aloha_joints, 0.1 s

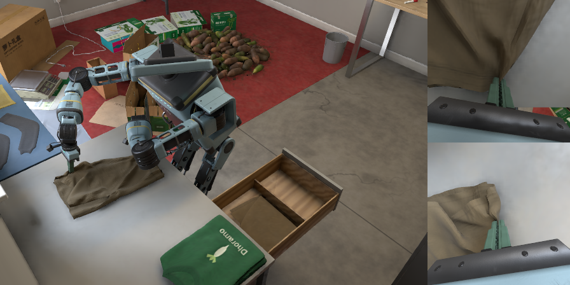R joints 111 35 -103 89 78 -64 61, 589 -176 208, 21 8 -97, -5 -100 -9, 3. L joints 108 -2 -108 117 76 -80 106, 256 -48 191, 0 4 -100, -26 -96 -4, 3. Torso joints 415. Base. Camera 925 1214 1558, -49 -55 -68, -75 66 2
[1.889, -0.028, -1.883, 2.048, 1.328, -1.393, 1.853, 0.03, 1.946, 0.602, -1.800, 1.546, 1.366, -1.115, 1.069, 0.02, 0.415, 0.000, 0.000, 0.000]

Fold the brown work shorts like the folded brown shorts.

[1.906, -0.037, -1.882, 2.047, 1.353, -1.403, 1.864, 0.00, 1.951, 0.612, -1.788, 1.558, 1.376, -1.114, 1.076, 0.00, 0.415, 0.000, 0.000, 0.000]
